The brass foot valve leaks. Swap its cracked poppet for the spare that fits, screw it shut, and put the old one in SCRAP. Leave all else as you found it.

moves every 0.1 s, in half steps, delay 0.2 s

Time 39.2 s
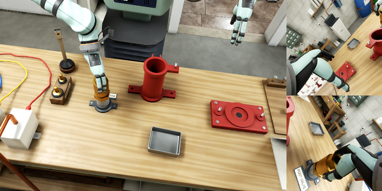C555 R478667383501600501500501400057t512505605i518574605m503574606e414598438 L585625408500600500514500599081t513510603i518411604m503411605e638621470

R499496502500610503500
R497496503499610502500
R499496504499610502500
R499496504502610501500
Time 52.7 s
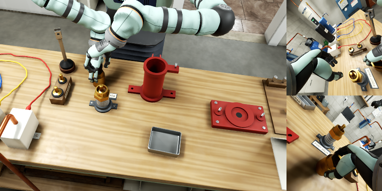C555 R470690410500600500475500403048t512508605i518569605m503568606e415604435 L478650383500600500593500537029t513481605i518440605m504440605e571616408

Rt500497500i500504500m500504500 L500538503
Rt501492499i500508500m500508500 L500538503
Rt501494500i500506500m500505500 L500538503
Rt501497500i500502500 L500538503
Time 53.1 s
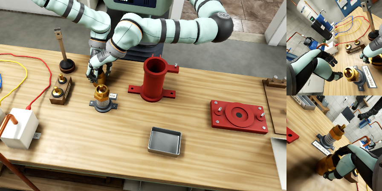C555 R470690410500600500475500403056t512505604i518574605m503573606e415604435 L478660383500600500593500537029t513481605i518440605m504440605e572622408

Ri500499500 L500536503
Rt500501500 L502536501t500497500i500502500m500503500
Ri500499500 L500530503i500501500m500501500
Rt500501500 L500520503t500493499i500504500m500502500
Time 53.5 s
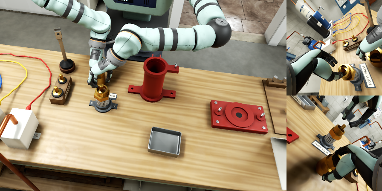C555 R470690410500600500475500403062t512502604i518576605m503575606e415604435 L478669383500600500593500537028t513481605i518440605m504441605e572627407

Rt500501500 L500508503t500497500i500504500m500503500
R500496503 Lt500497500i500502500m500502500
Lt500501500i500501500m500502500
Rt500498500i500502500m501502500 Lt500498500i500502500
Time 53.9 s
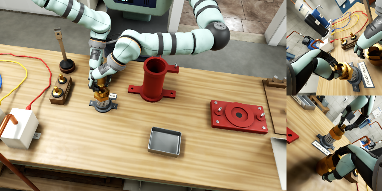C555 R470690410500600500475500403061t513503604i518576605m503575606e415604435 L478672383500600500593500537019t513476604i518444605m504444605e572629407

Lt500494498i500505499m500502499
Lt500496500i500504500m500504500
Li500504500m500504500
Lt499499501i500503500m500504500
Lt499498500i500503500m500504500
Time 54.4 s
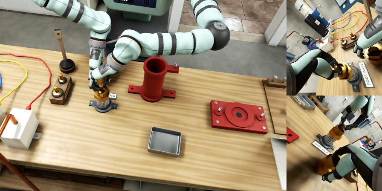C555 R470690410500600500475500403064t512501604i518578605m504577606e414604435 L478672383500600500593500537012t513472604i518448605m504447605e572629407

Lt500498499m500501500
L502498501t501496499i500503499
R502494501 L502494501
R502476501 L502476501t500498499i500502499
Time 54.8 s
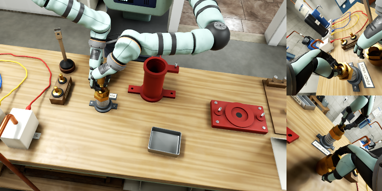C555 R470690410500600500475500403064t512501604i518578605m504577606e414604435 L478672383500600500593500537009t513471604i518450605m504450605e572629407

R500454503500502500500 L500458503t500497499i500503499m500501499
R497440503 L502446504
R494436500500506500500t500503500i500497500m500497500 L503442503t500497499
R483448498500516500500t500509500i500491500m500492500 L510446501498498499500t500497499i500502499m500501500
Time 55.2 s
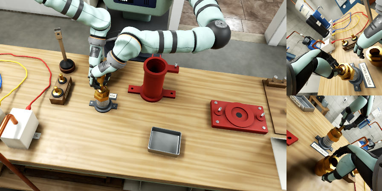C555 R470683410500600500474500403064t512501604i518578605m504577606e413599438 L478666383500600500593500537005t513469603i518452604m504450604e572625408

R471464496500526500500t500512500i500488500m500488500 L523450498498496499500t500503501i500499501m500500501
R466478494500532500500t500512500i500488500m500488500 L546450495500490500500t500503501i500498501m500498501
R463486494500534500500t500507500i500496500m500496500 L568450493500486500500t500499500i500501500m499500500
R463492494499534502500i500497500m500499499 L584456489500482500500t500502501i500499500m500500501
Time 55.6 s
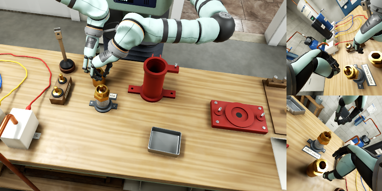C555 R466674409501600500460500408045t513510605i518568605m504568606e410594442 L482655382500600500592500539004t513468603i518453605m504450605e576618409

R463494494500534503500t500499500i500498500m500497500 L591462489500480500500t500498500i500501500m500502500
R463494494502536501500t500503500i500496500m500495500 L594462489501480498500t500494498i499504499m500503499
R463496494500536500500t500502500i500498500m500499500 L593462488501480498500t500501500i500499500m500501499
R463496494499534502500t501508499i500495499m500499499 L593464488501480498500t500498500i500501500m500501500
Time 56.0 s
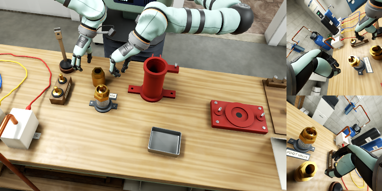C555 R457673408500600500438500422036t513514605i518563605m504563605e408593444 L500646380500600499586501552004t513468604i518453605m503451605e592613414

R469496496499526502500t500500499i500499500m500499500 L574470491501484498500t500503501i500498501m500499501
R484496500500514500500t500503500i500498500m500497500 L537484497t500498500i500502500m500501500
Rt500498500i500501500m500501500 Lt500503501i500498500m500500501
Rt500500501i500501500m499500500 Li500498500
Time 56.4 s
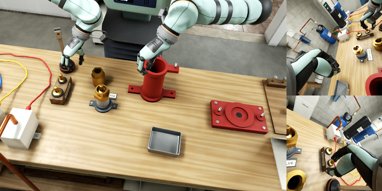C555 R450672406500600500422500437029t513519604i518560605m504561605e407593445 L518640377500600500578500562002t513467604i518453605m503451605e602610421

R499498502500500500500i500501500 Lt500504501i500497501m500499500
R492498501500506500500m500499500 L485504505t500508501i500492501m500493500
R480500499500514500500 L465516509t500512500i500488500m500488499
R467504495500522500500 L440528511m500490500
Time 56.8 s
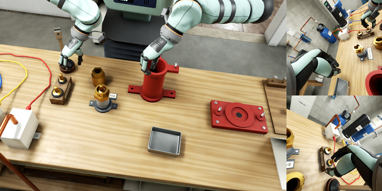C555 R450672406500600500421501438030t513518605i518560605m503561605e407594445 L518640377500600500578500562006t513470604i518451605m503451605e602610420

R457506492500528500500 L420538513
R454506492499532502500 L412542513
R456504493499530502500 L412542516
R469502496500522500500 L413542517
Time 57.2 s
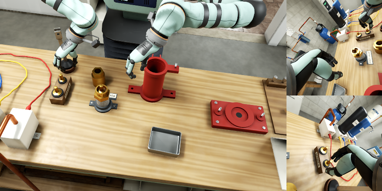C555 R442674404501600500411501454029t513518605i518560605m504560605e404595446 L503647379501600501578499562028t513481604i518440605m503440605e590613414

R483500498500514500500 L415542516
R493500499499508502500 L427540513
L448538511
R500496503 L469534508
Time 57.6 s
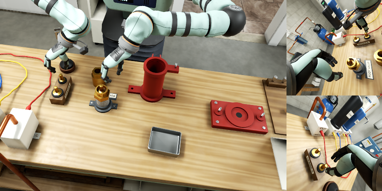C555 R436675403500600500405500468029t513518605i518560605m504560605e403596446 L484657382501600501578499562029t513481604i518440605m503440605e574617409

L483532504
L492532503
L497534503499500502500
R502498501 L502528501
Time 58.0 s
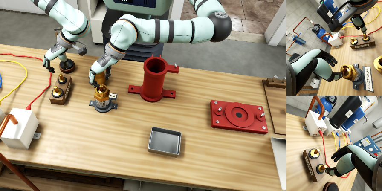C555 R436675403500600500405500468029t513518605i518560605m504560605e403596446 L478665383501600500578499562029t513481604i518440605m503440605e570622407

L503522503
L502512504
hold
hold
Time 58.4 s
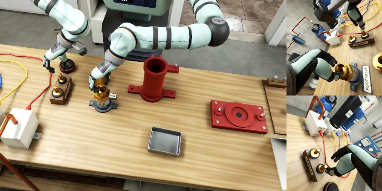C555 R436675403500600500405500468029t513518605i518560605m504560605e403596446 L478672383500600500578500562029t513481604i518440605m503440605e570625407

hold
L502498501
R502496501
R504496501 L502498501
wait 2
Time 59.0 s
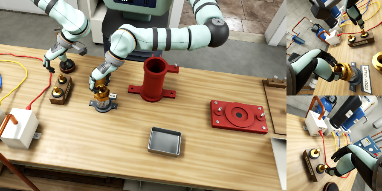C555 R436675403500600500405500468029t513518605i518560605m504560605e403596446 L478672383500600500578500562029t513481604i518440605m503440605e570626407

Lt500499500m500501500
Lt500493500i500506500m500507500
Lt500488500i500511500m500512500
Lt500490500i500511500m500506500
Lt500496500i500505500m500505500
hold
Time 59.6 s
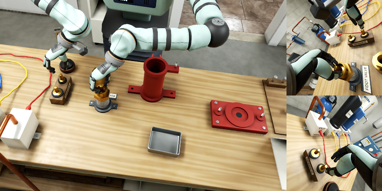C555 R436675403500600500405500468029t513518605i518560605m504560605e403596446 L478672383500600500578500562010t513472604i518449605m503449606e570626407

Lt500495498i500503499m500503499
hold
L502496501t500495499i500504499m500503499
L502482501t501495498i500505498
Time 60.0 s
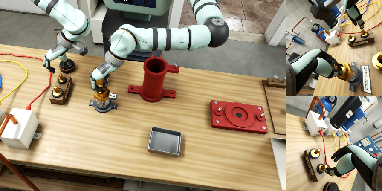C555 R436675403500600500405500468029t513518605i518560605m504560605e403596446 L478672383500600500578500562007t513470604i518450605m503451605e570626407

L502462501t501493498i499506498
L502450501t501492498m501503499
L503444503
L509442502t501491497i500506498
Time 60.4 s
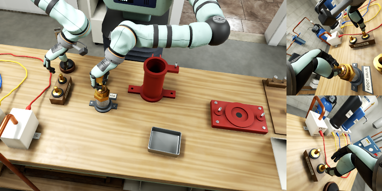C555 R436675403500600500405500468029t513518605i518560605m504560605e403596446 L478666382500600500578500562006t513470604i517451605m503452605e570622407

L518446500500498500500t501490496i500507497m500504498
L540448497500496500500t501489496i500508497
L563450491500494500500
L581454489500492500500
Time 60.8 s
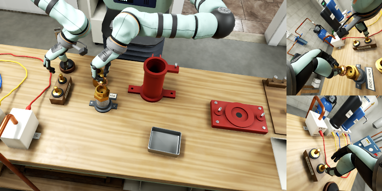C555 R436675403500600500405500468029t513518605i518560605m504560605e403596446 L482655382500600500577500564005t513470604i518451605m503452605e574615409

L591458489500490500500m500504498
L594462489501490498500
L596462488501492498500
L596462488500492500500
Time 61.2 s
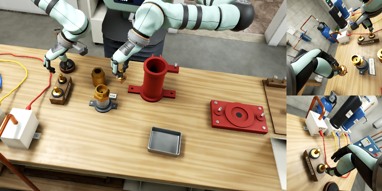C555 R436675403500600500405500468029t513518605i518560605m504560605e403596446 L504645379500600500572500569005t513470604i518452605m503452605e590611414

L593462488500490500500
L593464488501490498500
L594462486501490498500
L593462488501490498500
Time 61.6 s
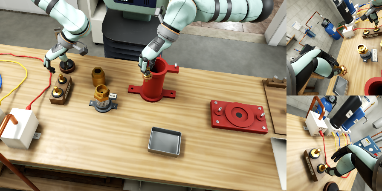C555 R436675403500600500405500468029t513518605i518560605m504560605e403596446 L522638376500600500568501573005t513470604i518452605m503453605e605608423

L593462488500490500500
L590464488498492499500
L583466490500492497500
L562472493501494498500
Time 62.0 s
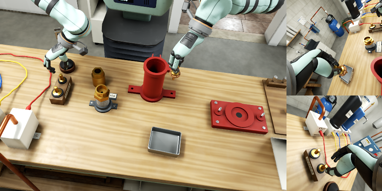C555 R436675403500600500405500468029t513518605i518560605m504560605e403596446 L542631373499600500563501578005t513470604i518452605m503453605e615607433

L537482497500496500500
L517490499
hold
hold
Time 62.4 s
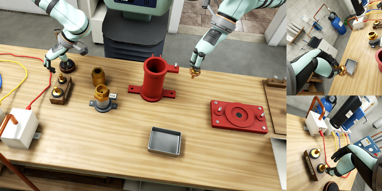C555 R436675403500600500405500468029t513518605i518560605m504560605e403596446 L552627371500600500560500580005t513470604i518452605m503453605e619606437

hold
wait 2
L496496505
hold
hold
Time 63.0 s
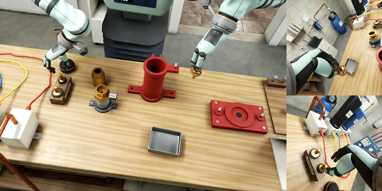C555 R436675403500600500405500468029t513518605i518560605m504560605e403596446 L552627372500600500560500580005t513470604i518452605m503453605e619606437

R497506503500508500500
R497518503500516500500
R497528503500518500500
R497534503500514500500t500504499i500498500m500497500
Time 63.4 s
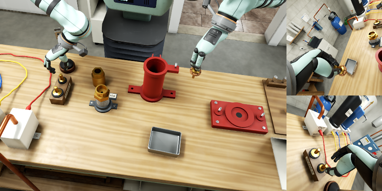C555 R436677403500600500404500474029t513518605i518560605m504560605e404598445 L552627372500600500560500580005t513470604i518452605m503453605e618606437

R500530503500508500500t500505499i500496500m500495500
R499522504t500504500i500496500
R499510504t500502500i500499500m500500499
Rt500507498i500497499m500499499
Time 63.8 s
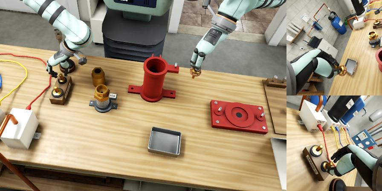C555 R436684403500600500402500481022t513522604i518557605m504556605e405602442 L552627372500600500560500580005t513470604i518452605m503453605e618606437

R499498502t500501500i500499500m500499500
Rt500504499i500497499m500498500
Rt500501501i500498501m500497501
Rt500502501i500497501m500496501
Rt500502501i500497501m500496501
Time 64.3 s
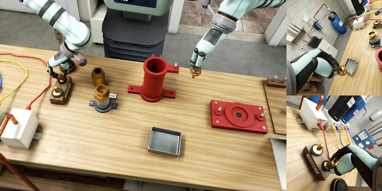C555 R436684403500600500402500481016t513526604i518554604m504555605e405602441 L552627372500600500560500580005t513470604i518452605m503453605e618606437

Rt500504500i500495500m500495500
Rt500505499i500496499m500498499
Rt500502500i500497500m500498500
Rt500504499i500497499m500498499
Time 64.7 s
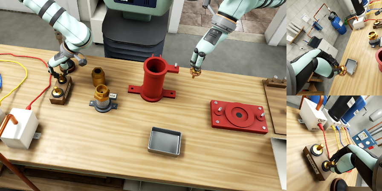C555 R436684403500600500402500481009t513529605i518551606m504550606e405602441 L552627372500600500560500580005t513470604i518452605m503453605e618606437

Rt501509497i500493498m500496499
Rt501512496i499492497m500496498 Lt502489497m501505498
R500494503t501510497
R500476503
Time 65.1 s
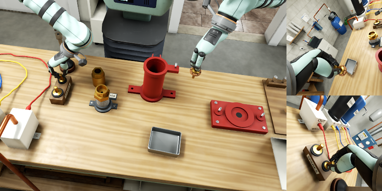C555 R436684403500600500402500481006t513530604i518549605m504548605e405602441 L552627372500600500560500580005t513470604i518452605m503453605e618606437

R499458502t501508497i500494498m500497499
R502448501498498499500
R507444498498496499500m500498499 Lt501491497i499506498m500504498
R519446493500488500500t500507498i500495498 Lt501492497i499505498
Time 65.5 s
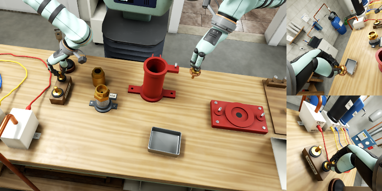C555 R436679403500600500402500480006t513530604i518549605m503548605e405598444 L552627372500600500560500580005t514470604i518452605m504453605e619606437

R532454485502480501500t500508498i499494498m500497499
R545462478500472500500 Lt500493497m500503498
R552468477500466500500t501509497 Lt500491497i499506498m500504498
R555474476500464500500t501508497i500494498 Lt501489496i499507498
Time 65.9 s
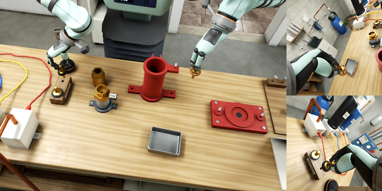C555 R443668400500600500406500466006t513530604i517549605m503548605e408592445 L552627372500600500560500580005t514470604i518451605m503453605e618606437

R555476476498464499500t501507498i500495498
R554476475498464499500t500506498m501498499 Lt501488496
R554476475500464500500 Lt501489496
R554474475500466500500i500496499
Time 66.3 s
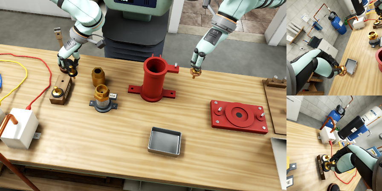C555 R454663395500600500417500445006t513530604i518549605m503548605e414590442 L552627372500600500560500580005t513470604i518451605m503453605e618606437

R554474475498466499500t501508498i500495499m500497499
R555476476498464499500
R554478475498464499500
R552480477498466499500t500506498i499495498
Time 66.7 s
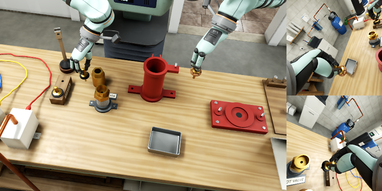C555 R466658389500600500434500425006t513530604i518549606m503548605e420588440 L552627372500600500560500580005t513469604i518451605m503453605e618606437

R547486480498470499500t500504499i499496499m500498499
R532500485498478499500t500503499i499497499
R514512493498488499500t500502499i499498499m500499499
R504510501i500499499
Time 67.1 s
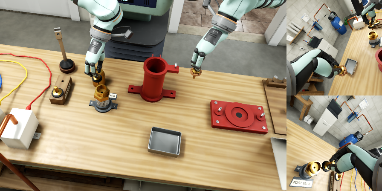C555 R477655383500600500454500411006t513530604i518549606m503548605e424589438 L552627372500600500560500580005t513469604i518451605m503453605e618606437

hold
R497498503t501506499i500497499
Rt501509497i499494498m501497499
Rt501513496i499491497m501496498 Lt500490497i500508497
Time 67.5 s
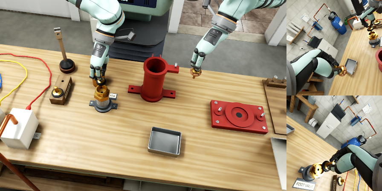C555 R478658383500600499457499410007t513530604i518549605m503549605e424590437 L552627372500600500560500580005t513469604i518451605m503453605e618606437

Rt501511496i499492497
Rt501510497
R495496503t501509497i500493498
Ri500494498m500496499
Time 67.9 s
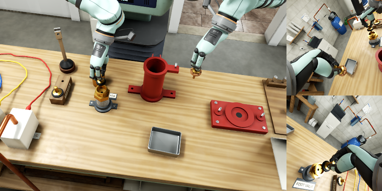C555 R478658382500600499457500410005t513531604i517548605m504548605e424590437 L552627372500600500560500580005t513470604i518452605m503453605e618606437

hold
Rt500508497
Rt500507498i499495499m500497499
R499504502t500506498i499496499m500498499 Lt500491497i499506498
